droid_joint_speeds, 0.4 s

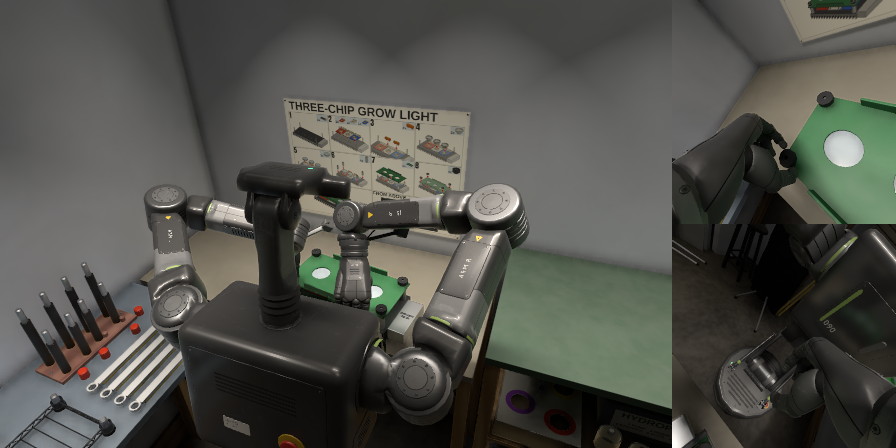R joints 125 15 -106 108 -33 90 64, 285 -41 174, 0 0 -100, -95 -32 0, 20, tips 14 22 124, 15 71 125, 7 43 74, -10 40 66, -21 39 60. L joints 115 46 -110 125 67 -101 131, 451 236 101, 0 -1 -100, -60 -80 0, 19, tips 15 -23 124, 15 -71 126, 6 -43 74, -10 -40 66, -21 -39 59. Torso joints 190. Base. Camera -394 -325 896, 76 37 -54, 39 -92 -7

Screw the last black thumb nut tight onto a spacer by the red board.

[0.01, 0.00, 0.00, 0.00, 0.01, 0.00, 0.00, 0.79, 0.000, 0.000, 0.000, 0.000, 0.000, 0.000, 0.000, 0.000, 0.000, 0.000, 0.000, 0.000, 0.000, 0.000, 0.000, 0.29, -0.48, -0.43, -0.64, 1.06, -0.03, 1.24, 0.90, 0.000, -0.017, 0.000, 0.000, 0.020, 0.000, 0.000, 0.000, 0.000, 0.000, 0.000, 0.000, 0.000, 0.000, 0.000, -0.002, 0.000, 0.000, 0.000]
